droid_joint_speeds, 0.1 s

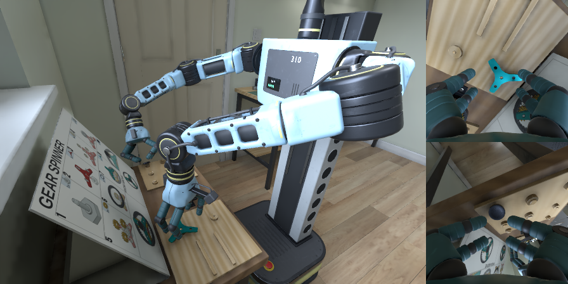R joints 71 40 -89 62 117 -66 -150, 560 -187 31, -3 55 -84, -93 28 22, 27, tips 19 -21 109, 19 22 109, -19 21 109, -19 -21 109. L joints 91 26 -112 78 95 -69 -99, 532 133 41, 0 0 -100, 86 51 0, 67, tips 19 41 126, 19 -42 127, -19 -42 127, -19 42 127. Torso joints 602. Base. Camera 651 480 449, -44 -77 -46, -88 48 3

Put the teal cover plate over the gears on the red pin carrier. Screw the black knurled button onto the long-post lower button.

[-0.04, -0.01, 0.01, -0.02, -0.01, 0.02, -0.02, 0.76, 0.000, 0.000, 0.000, 0.000, 0.000, 0.000, 0.000, 0.000, 0.000, 0.000, 0.000, 0.000, -0.03, -0.01, 0.00, -0.02, -0.02, 0.02, 0.00, 0.64, 0.000, -0.039, -0.036, 0.000, 0.047, -0.038, 0.000, 0.049, -0.038, 0.000, -0.050, -0.038, 0.000, 0.000, 0.000, 0.00]
